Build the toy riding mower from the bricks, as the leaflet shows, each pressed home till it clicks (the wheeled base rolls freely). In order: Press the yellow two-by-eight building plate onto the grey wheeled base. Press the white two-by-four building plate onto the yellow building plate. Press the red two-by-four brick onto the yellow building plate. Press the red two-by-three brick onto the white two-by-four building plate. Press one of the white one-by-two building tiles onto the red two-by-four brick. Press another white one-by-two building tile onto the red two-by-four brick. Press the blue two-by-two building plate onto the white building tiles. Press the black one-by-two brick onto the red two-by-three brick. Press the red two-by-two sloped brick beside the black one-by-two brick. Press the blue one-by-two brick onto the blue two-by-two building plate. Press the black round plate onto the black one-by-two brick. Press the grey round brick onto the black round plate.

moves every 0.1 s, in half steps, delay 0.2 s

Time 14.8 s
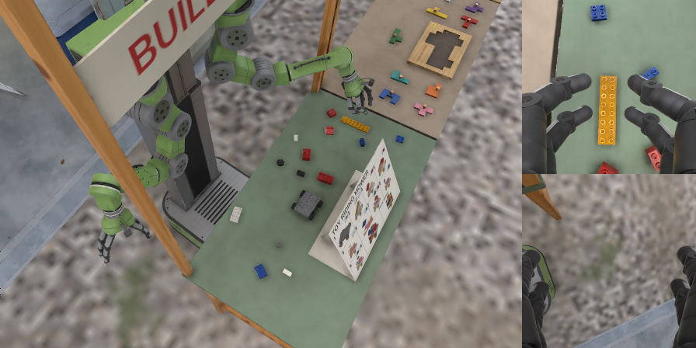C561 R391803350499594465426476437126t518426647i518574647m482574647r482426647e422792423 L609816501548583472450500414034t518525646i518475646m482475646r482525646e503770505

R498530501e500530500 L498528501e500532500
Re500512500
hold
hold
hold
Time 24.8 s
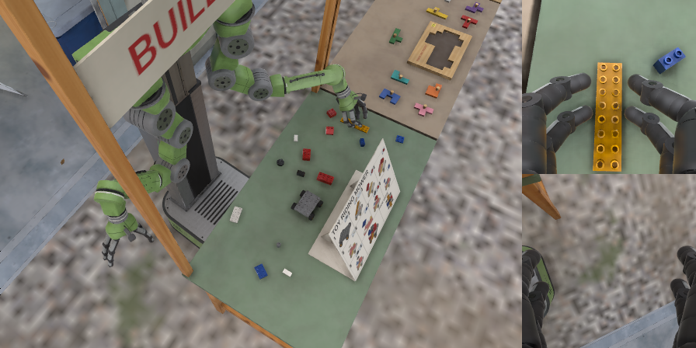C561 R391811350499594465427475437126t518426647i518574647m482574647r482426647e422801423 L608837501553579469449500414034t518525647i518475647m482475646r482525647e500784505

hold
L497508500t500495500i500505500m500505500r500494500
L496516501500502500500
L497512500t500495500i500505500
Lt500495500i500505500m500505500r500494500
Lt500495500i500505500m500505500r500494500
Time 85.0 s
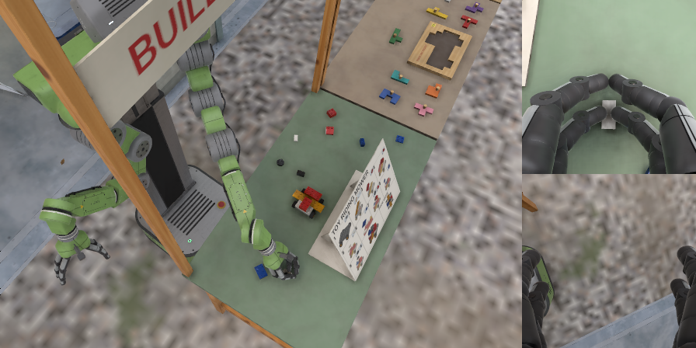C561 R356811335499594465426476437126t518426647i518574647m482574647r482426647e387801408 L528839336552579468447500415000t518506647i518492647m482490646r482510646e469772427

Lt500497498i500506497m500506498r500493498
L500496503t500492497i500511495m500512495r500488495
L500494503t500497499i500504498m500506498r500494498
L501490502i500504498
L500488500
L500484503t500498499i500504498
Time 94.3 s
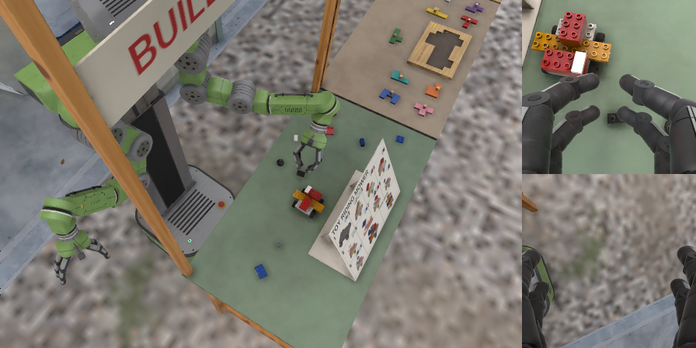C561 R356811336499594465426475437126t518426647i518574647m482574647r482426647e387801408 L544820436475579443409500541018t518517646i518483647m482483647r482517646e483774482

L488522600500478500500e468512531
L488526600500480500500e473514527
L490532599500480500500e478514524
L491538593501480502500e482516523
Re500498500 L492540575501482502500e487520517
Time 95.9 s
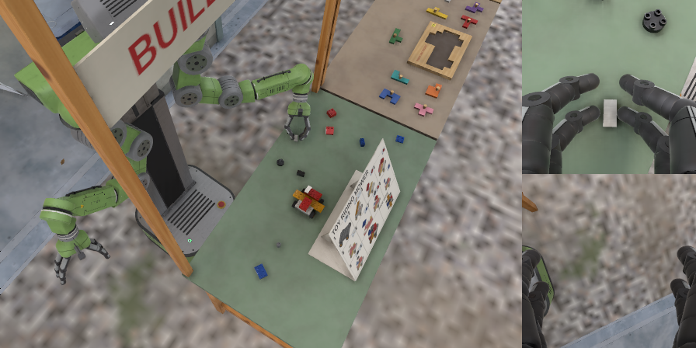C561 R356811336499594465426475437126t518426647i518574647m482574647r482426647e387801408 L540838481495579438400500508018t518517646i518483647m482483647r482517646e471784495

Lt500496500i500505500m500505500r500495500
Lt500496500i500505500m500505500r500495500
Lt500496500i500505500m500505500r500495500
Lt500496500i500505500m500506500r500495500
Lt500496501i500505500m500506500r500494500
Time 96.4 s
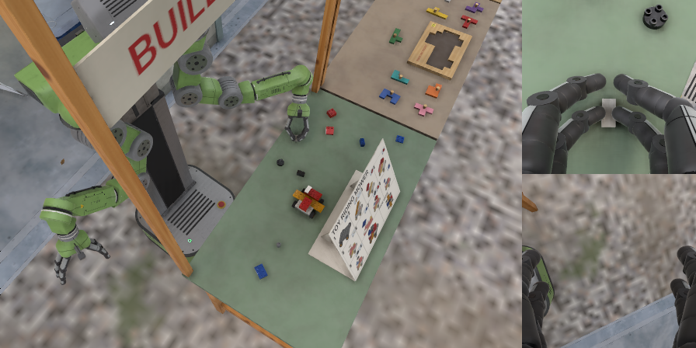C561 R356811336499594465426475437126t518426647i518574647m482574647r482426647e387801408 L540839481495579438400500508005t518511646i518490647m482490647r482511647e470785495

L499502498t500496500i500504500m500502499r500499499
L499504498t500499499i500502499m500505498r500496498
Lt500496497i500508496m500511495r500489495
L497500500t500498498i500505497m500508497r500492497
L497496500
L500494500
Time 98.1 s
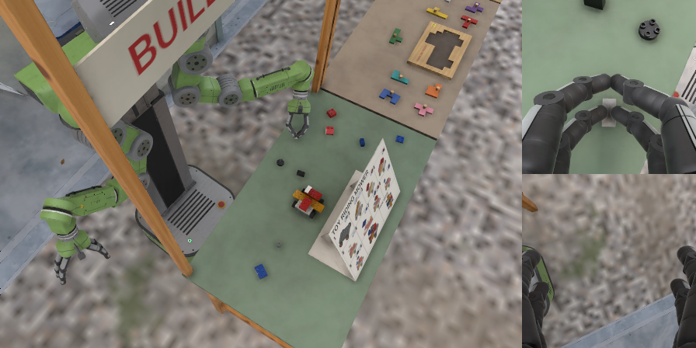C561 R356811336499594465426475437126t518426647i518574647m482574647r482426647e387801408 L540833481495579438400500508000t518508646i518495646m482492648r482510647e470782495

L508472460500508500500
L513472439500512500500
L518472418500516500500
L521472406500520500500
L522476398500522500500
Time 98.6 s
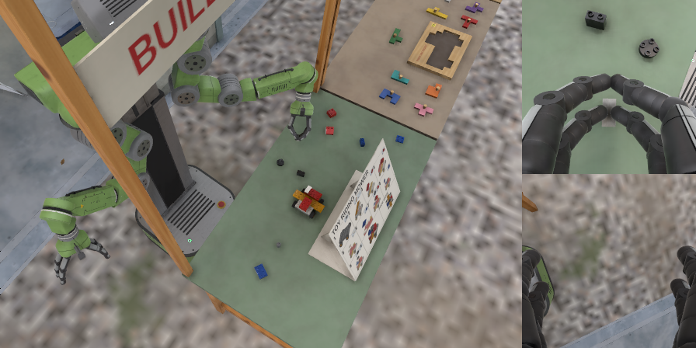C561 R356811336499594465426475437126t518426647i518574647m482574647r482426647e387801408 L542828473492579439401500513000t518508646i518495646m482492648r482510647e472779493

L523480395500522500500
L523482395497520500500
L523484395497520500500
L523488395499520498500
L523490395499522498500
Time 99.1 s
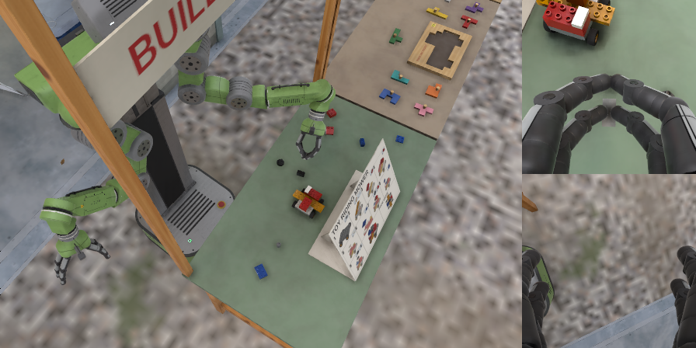C561 R356811335499594465426475437126t518426647i518574647m482574647r482426647e387801408 L548822446480579442405499532000t518508646i518495646m482492648r482510647e483775485

L523494395499522498500t500498499
L524498399499520498500
L520504412499516498500
L515508428499514498500
L509512454
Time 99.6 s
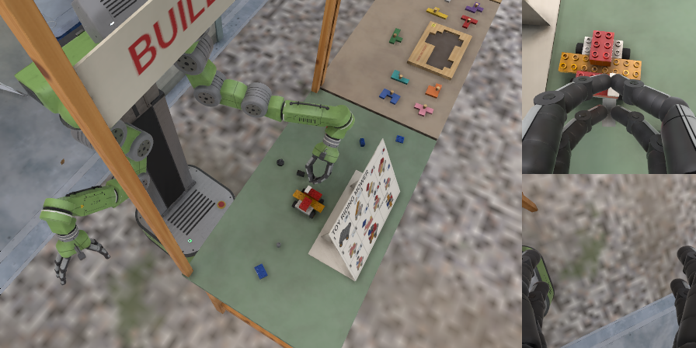C561 R356811335499594465426475437126t518426647i518574647m482574647r482426647e387801408 L554821418468579447414499551000t518508646i518495646m482492648r482510647e500769472

L505514477499502496500
Re500498500 L503510493e504512495
Re500496500 L502502499499500498500e503510498
hold
Li500503499
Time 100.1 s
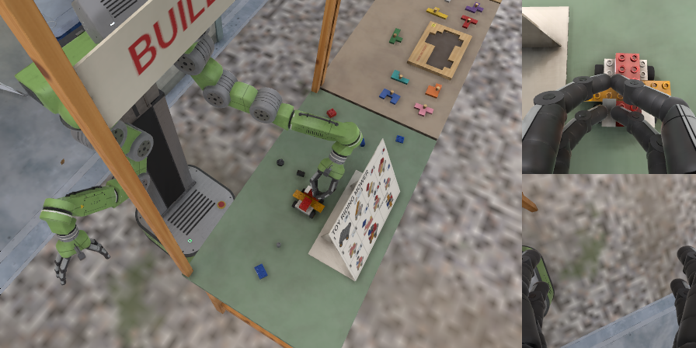C561 R356811335499594465426475437126t518426647i518574647m482574647r482426647e387801408 L556824406465579449418500557000t518508646i518495646m482492648r482510647e506766464

hold
hold
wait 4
L497498502500498500500i500504498
L498498504
L498502504500498500500
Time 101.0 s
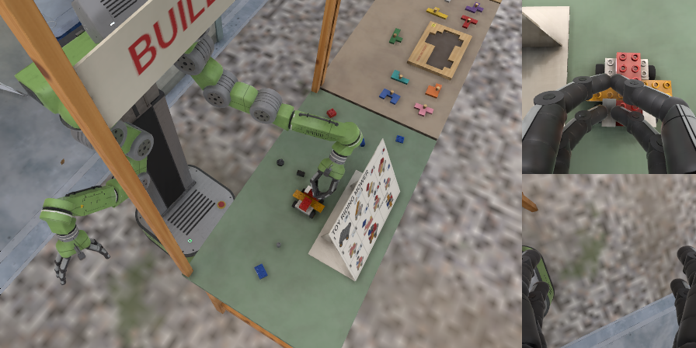C561 R356811335499594465426476437126t518426647i518574647m482574647r482426647e387801408 L557824406465579449418500557000t518508646i518494646m482492648r482510647e506767464

L498506501
L498508501
L498506501
hold
hold
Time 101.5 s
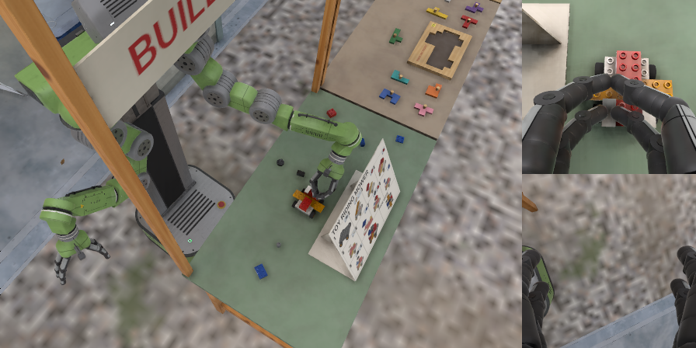C561 R356811335499594465426475437126t518426647i518574647m482574647r482426647e387801408 L556825406465579449417500556000t518508646i518495646m482492648r482510647e506768465

L498508501
L498514501
L497516500i500503499
L497516500
hold
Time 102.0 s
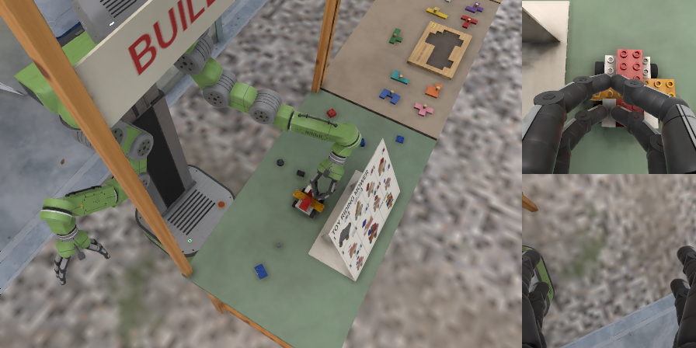C561 R356811335499594465426475437126t518426647i518574647m482574647r482426647e387801408 L557826406466579449417500556000t518508646i518495646m482492647r482510647e506768465

L497516502
hold
Li500504498
L496510501
L496504501
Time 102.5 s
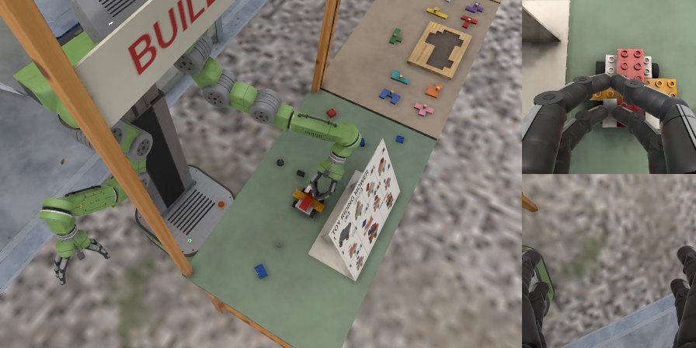C561 R356811335499594465426476437126t518426647i518574647m482574647r482426647e387801408 L557827406466579449417501556000t518508646i518495646m482492647r482511647e506768465

hold
hold
hold
L496502501i500503498m500507497
L496500501t500501500i500500499m500504498r500495498
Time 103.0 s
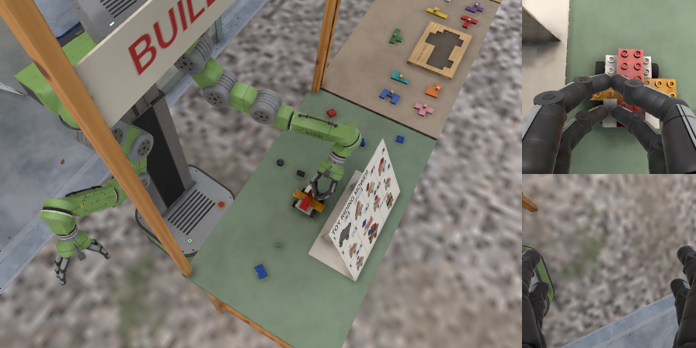C561 R356811335499594465426475437126t518426647i518574647m482574647r482426647e387801408 L557826406466579449417500556000t518508646i518495646m482492647r482511647e506768465

Lt500505501i500494501m500498499r500500499
Lt500507501i500491501m500494499r500504499
L498496501m500493500r500505500
L498492501m500493500r500506500
L498482501m500497500r500503500
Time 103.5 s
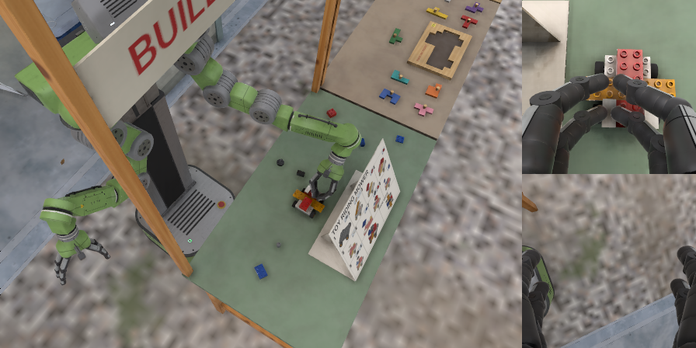C561 R356811335499594465426475437126t518426647i518574647m482574647r482426647e387801408 L556827406466579449417500556006t518512647i518490646m482491646r482510646e506768465

L498478501i500499500r500501500
L498482501
hold
hold
hold
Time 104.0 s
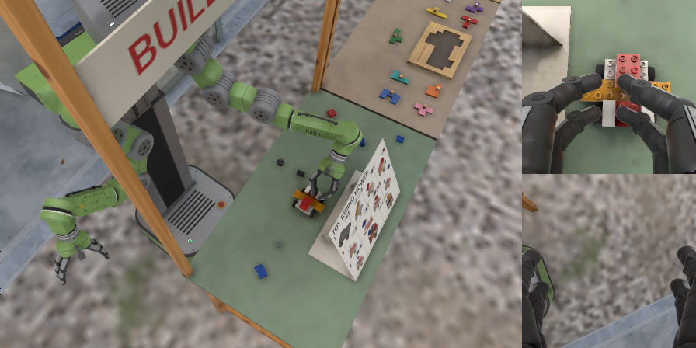C561 R356811335499594465426475437126t518426647i518574647m482574647r482426647e387801408 L556823406466579449417500556013t518515647i518485647m482485646r482515647e506767465

L502490506500496500500t500505500i500494500m500495500r500505500
L506482515500490500500t500510500i500490500m500490500r500510500
L514480527498480501500r500509500
L521482536498468501500i500494500
L529486548498454501500
L536490553498446501500
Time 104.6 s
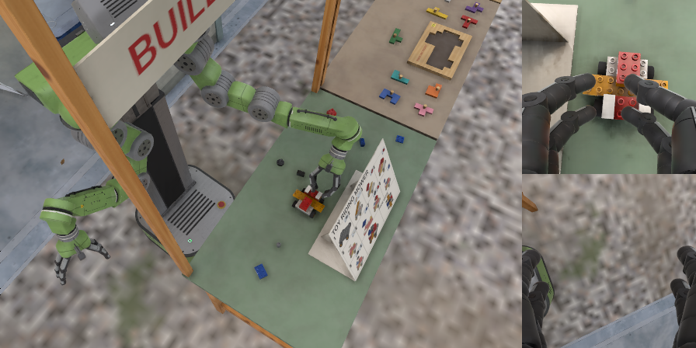C561 R356811335499594465426475437126t518426647i518574647m482574647r482426647e387801408 L558820409470578446413500549030t518523647i518478647m482477646r482523647e504767467

L540492555499446498500
L546494553499446498500
L549498551497444500500
L552500549497444500500
L558502547500444500500
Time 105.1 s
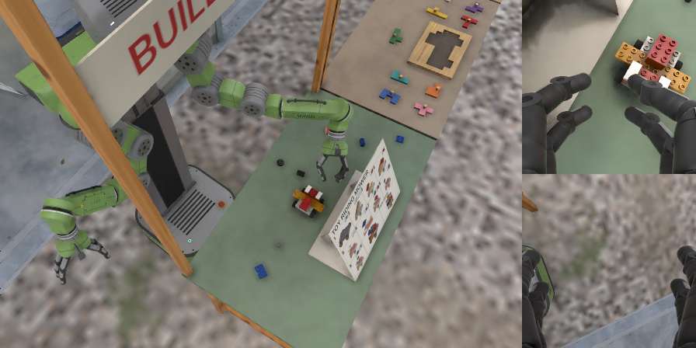C561 R356811336499594465426475437126t518426647i518574647m482574647r482426647e387801408 L569818422498578437400500504034t518525647i518475647m482475646r482525647e495773477

L564502545499444498500
L570504543499444498500
L575504542499444498500
L581506540500442497500
L584510538500442497500
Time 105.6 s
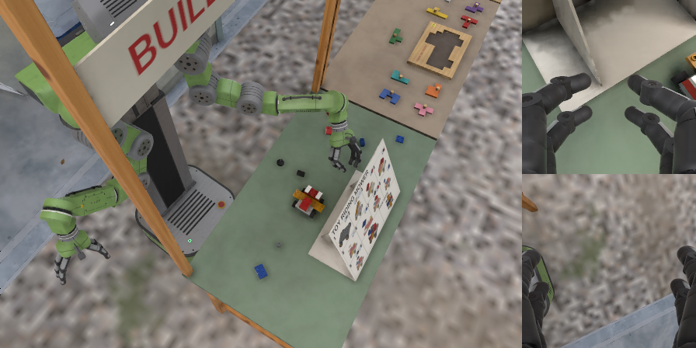C561 R356811335499594465426475437126t518426647i518574647m482574647r482426647e387801408 L587819435529577443411499454034t518525647i518475647m482475646r482525647e493776481

L587510536500444497500
L588514533500444497500
L577516528500452497500
L561518520502462496500
L539518514502476496500
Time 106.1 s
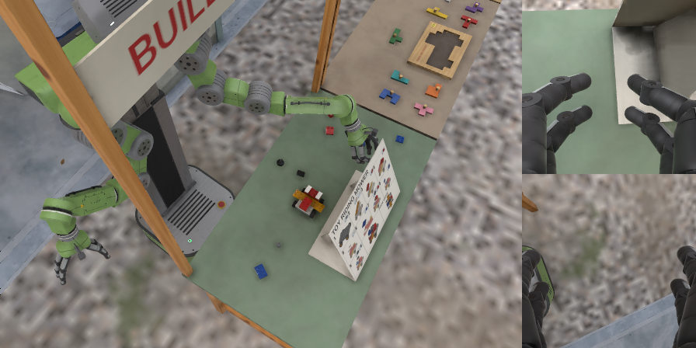C561 R356811335499594465426475437126t518426647i518574647m482574647r482426647e387801408 L611822446554576464446499416034t518525647i518475647m482475646r482525647e501773479

L520516508500488497500
L507508503
L500502500
hold
hold
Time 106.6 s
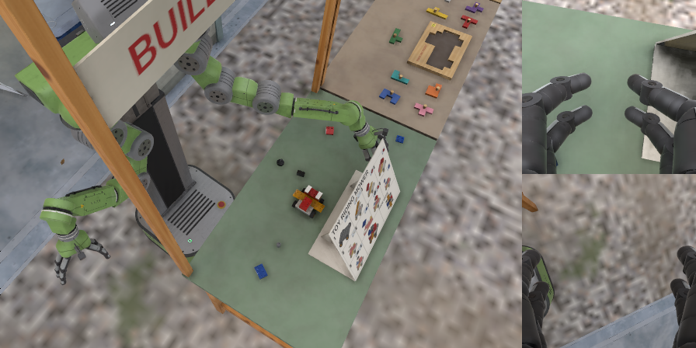C561 R356811335499594465426475437126t518426647i518574647m482574647r482426647e387801408 L621826450561576475463499407034t518525647i518475647m482475646r482525647e507770477

hold
hold
hold
L499498498
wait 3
B501503500
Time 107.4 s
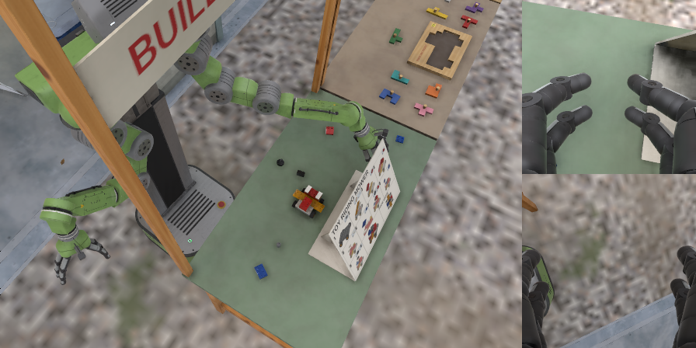C561 R356811335499594465426475437126t518426647i518574647m482574647r482426647e387801408 L621826449561575475463500407034t518525647i518475647m482475646r482525647e507770477

B502513500
B505526500
B507539500
B509549500
B510555501
B511557501
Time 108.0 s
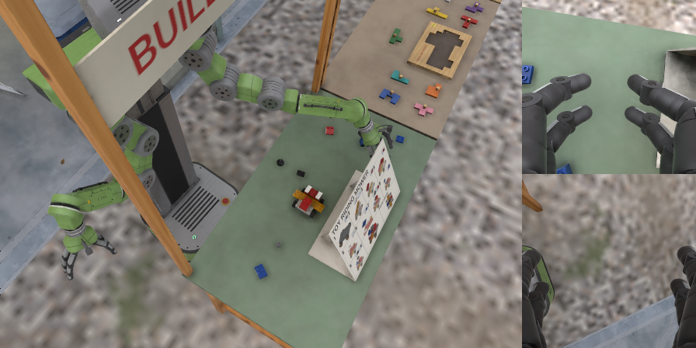C561 R363811341499594466426476437126t518426647i518574647m482574647r482426647e395801415 L628825455561575476463500407034t518525647i518475647m482475646r482525647e515770484

B510554500
B509548500
B507539501
B505528501
B502514500
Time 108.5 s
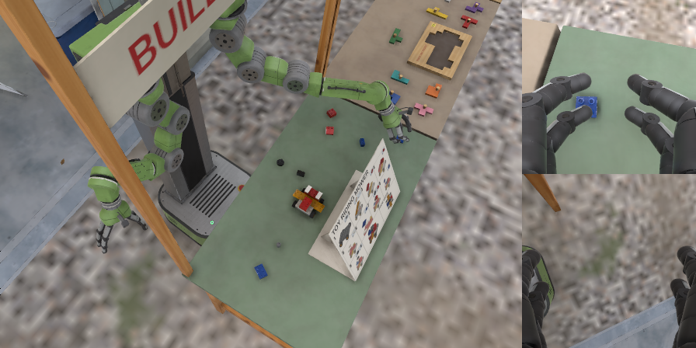C561 R386810362498594465427475437126t518426647i518574647m482574647r482426647e416801435 L651827476561576475463499407034t518525647i518475647m482475646r482525647e536770503

hold
hold
hold
hold
hold
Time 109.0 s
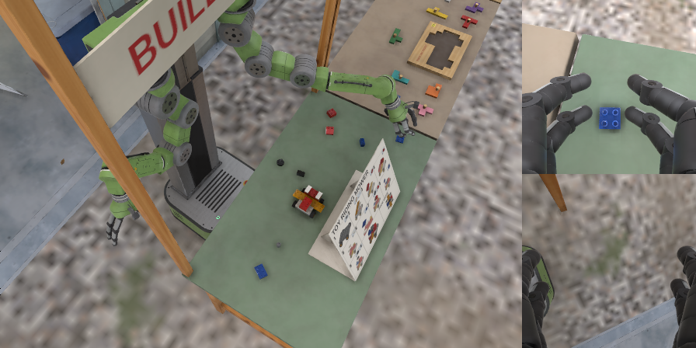C561 R391811367499594465427476437126t518426647i518574647m482574647r482426647e421801440 L656826481561575475463500407034t518525647i518475647m482475646r482525647e541770509

hold
hold
hold
hold
L494496499
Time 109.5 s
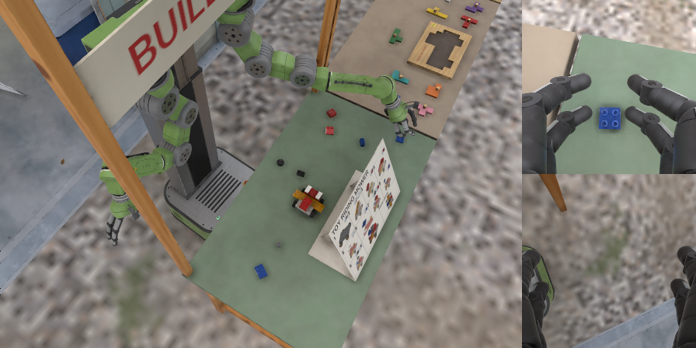C561 R391810367499594465427475437126t518426647i518574647m482574647r482426647e422801440 L656826482561576475463499407034t518525647i518475647m482475646r482525647e542770509

L494500499
L494516499
L494532499
L494540499
L497538500
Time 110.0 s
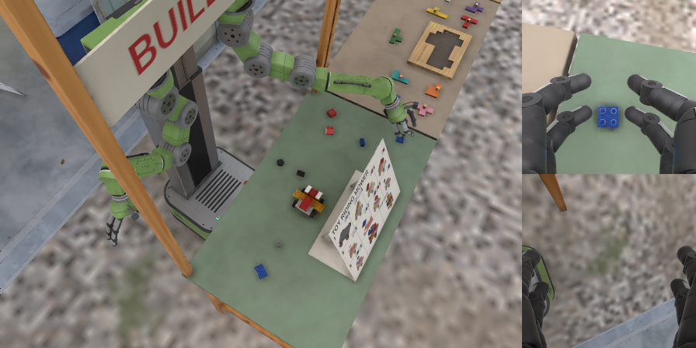C561 R391811367499594465427475437126t518426647i518574647m482574647r482426647e422801440 L655827481561575475463499407034t518525647i518475647m482475646r482525647e541771509

L498528501502500499500
L498518501
L497508500
hold
hold
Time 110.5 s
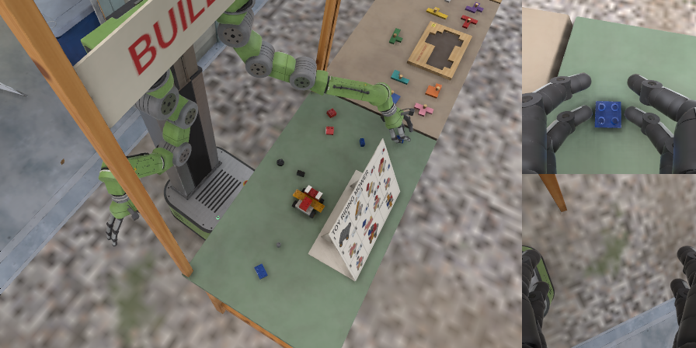C561 R391811367499594465427475437126t518426647i518574647m482574647r482426647e422801440 L655836481561576476463500407034t518525647i518475647m482475646r482525647e542773508

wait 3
L498496501
hold
hold
L498498501
hold
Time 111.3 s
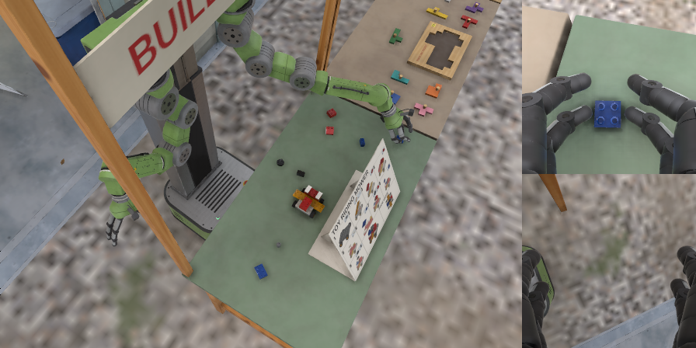C561 R391811367499594465427475437126t518426647i518574647m482574647r482426647e422801440 L655837481561575476463500407034t518525647i518475647m482475646r482525647e542773508

L498500501t500496500i500503500m500503500r500497500
L497510502t500494500i500505500m500505500r500495500
L497516502t500494500i500505500r500495500
L498512501t500494500i500505500m500505500r500495500
Lt500494500i500505500m500505500r500495500
Lt500494500i500505500m500505500r500495500
Lt500494500i500505500m500499500r500501500
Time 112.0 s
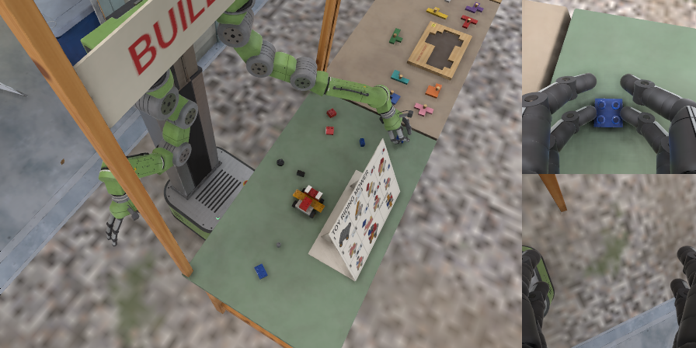C561 R391811367499594465427475437126t518426647i518574647m482574647r482426647e422801440 L655839481561576476463500407020t518517647i518481647m482480647r482520647e543773508

Lt500494500i500505500m500499500r500501500
Lt500494500i500505500
Lt500494500i500505500
L498498501i500505500
Li500505500
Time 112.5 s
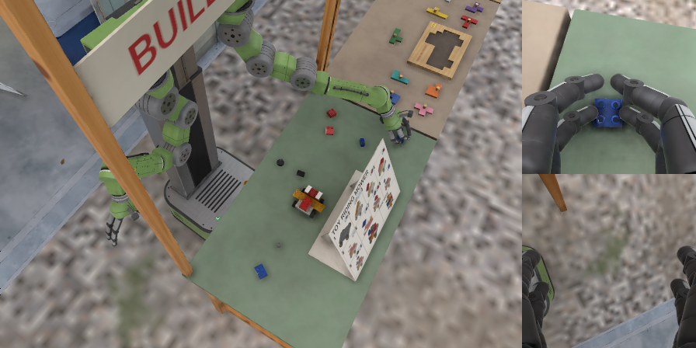C561 R391811367499594465427475437126t518426647i518574647m482574647r482426647e422801440 L655839481561575476463500407004t518508647i518488647m482481647r482519647e543773508

Li500506500
L498500501t500497498i500504498m500503499r500496499
Lt500492496i500509495m500510497r500489496
Lt500495498i500505497m500506499r500493498
L498498501
L498496501t500496499
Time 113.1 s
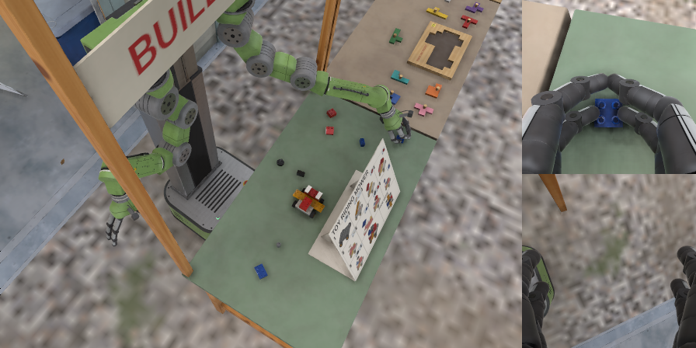C561 R391811367499594465427475437126t518426647i518574647m482574647r482426647e422801440 L655839481561575476463500407000t518504646i518492646m482483646r482517646e543773508

hold
L497494500m500504498
L497492500i500505498
L498488501
L498484501t500497498
L498480501i500504498
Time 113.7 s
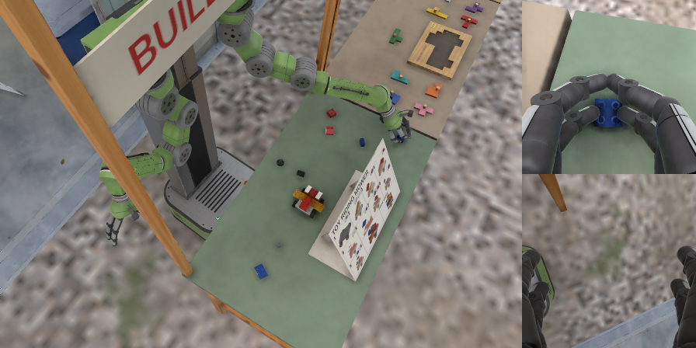C561 R391811367499594465427475437126t518426647i518574647m482574647r482426647e422801440 L655839481561575476463500407000t518504647i518492647m482483646r482517646e542773508

L497476500
L497478500
L497484500
L500490500
hold
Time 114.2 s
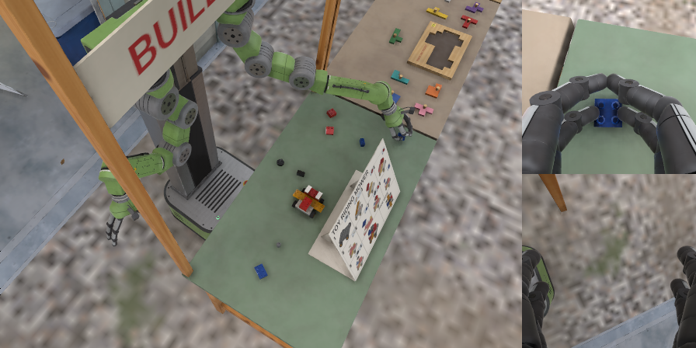C561 R391811367499594465427475437126t518426647i518574647m482574647r482426647e422801440 L655834481561575476463500407000t518504646i518491646m482483646r482517646e541773509

hold
hold
L489488495t500498498
L479480488i500504498
L463474475500502500500
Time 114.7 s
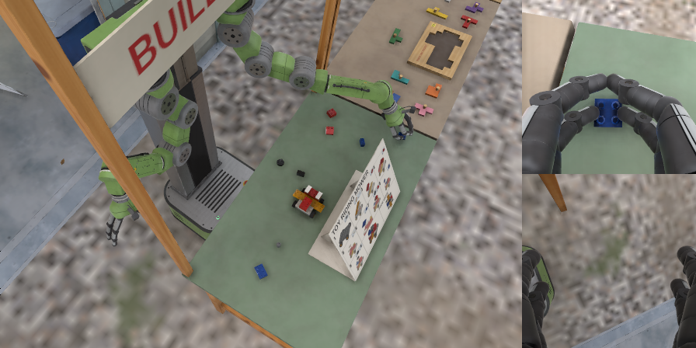C561 R391811367499594465427475437126t518426647i518574647m482574647r482426647e422801440 L655833481561576476463500407000t518504646i518491646m482483646r482517646e542772509

L446476465500504500500
L429476452500504500500t500497499
L418478443500504500500
L414480438500506500500
L411482438498506501500
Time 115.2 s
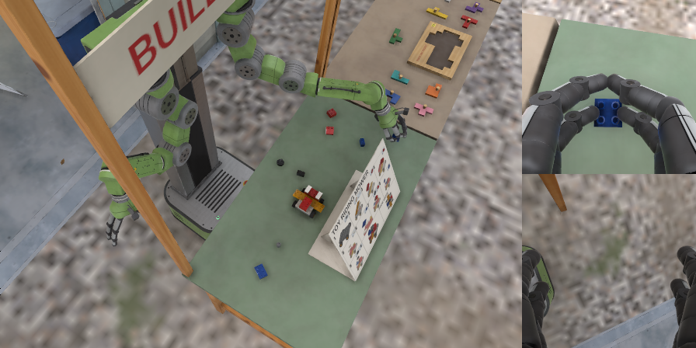C561 R391811367499594465427475437126t518426647i518574647m482574647r482426647e422801440 L644827474561575475461500408000t518505646i518492646m482483646r482517646e530777507

L411484438498506501500
L411488438500506500500
L411490438500506500500t500498499
L411490438498508501500i500503499
L411490438500508503500
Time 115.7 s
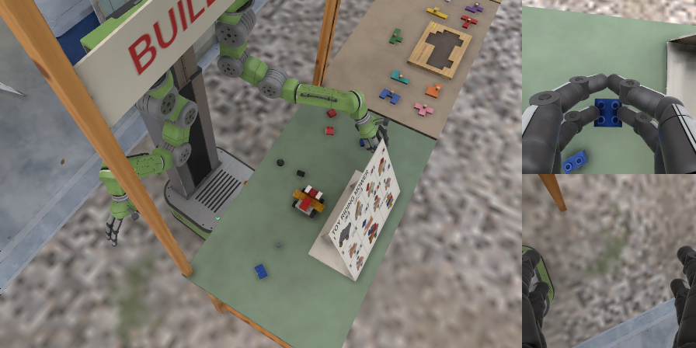C561 R391811367499594465427475437126t518426647i518574647m482574647r482426647e422801440 L620823457560575472457501410000t518504646i518492646m482483646r482517646e512781505

L413492440501506502500
L410494439500506500500
L410494439500506500500
L411494438498506501500
L411496438498506501500
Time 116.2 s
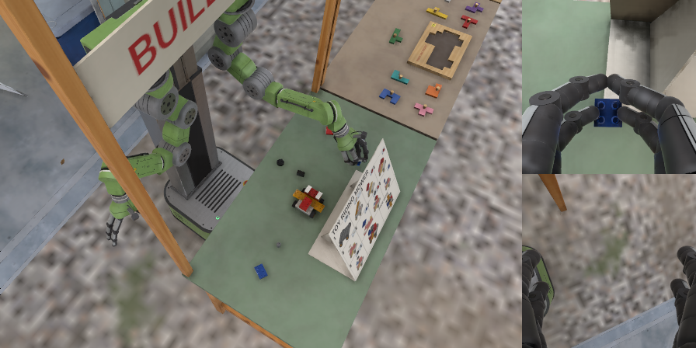C561 R391811367499594465427475437126t518426647i518574647m482574647r482426647e422801440 L597820441558575469452501412000t518505646i518491646m482483646r482517646e499783505

L411498438498506501500e474506499
L411500441501508502500e480506497
L411502441501508502500
L414504441500506500500
L425508450498506501500
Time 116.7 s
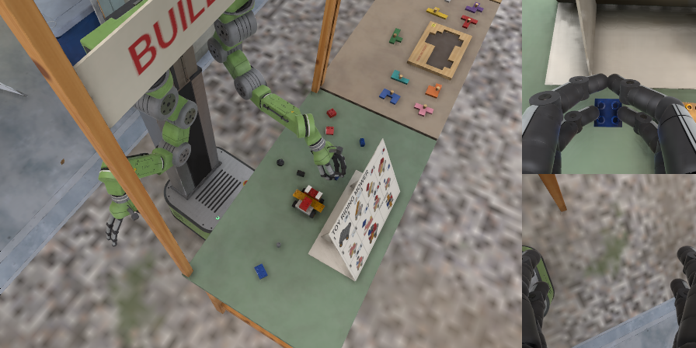C561 R391811367499594465427475437126t518426647i518574647m482574647r482426647e422801440 L573820424556575466447500415000t518505646i518491646m482483646r482517646e491784505

L439510460
L460512475
L478514486500502500500
L491510494
Lt500497499
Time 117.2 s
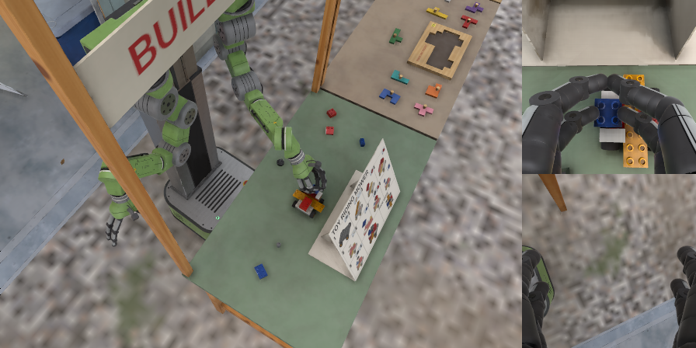C561 R391811367499594465427476437126t518426647i518574647m482574647r482426647e422801440 L555822411555575464444500417000t518505646i518491646m482483646r482517646e488784503

hold
hold
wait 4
L503502505
L506506505500502500500t500498499
L502508503
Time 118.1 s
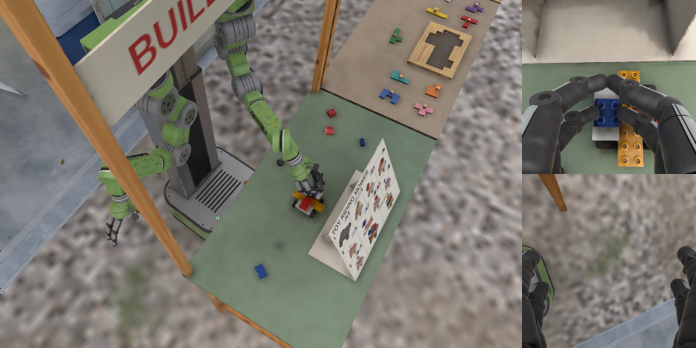C561 R391811367499594465427476437126t518426647i518574647m482574647r482426647e422801440 L554823410554575463444500417000t518504646i518491646m482483646r482517646e488784503

L500508503
hold
L498502504
hold
L500502503
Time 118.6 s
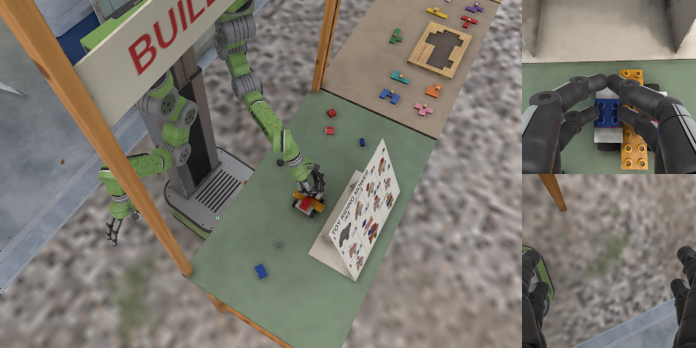C561 R391811367499594465427476437126t518426647i518574647m482574647r482426647e422801440 L555825411554575463443500418000t518504646i518491646m482482646r482517646e488785503

hold
hold
hold
hold
L500496503
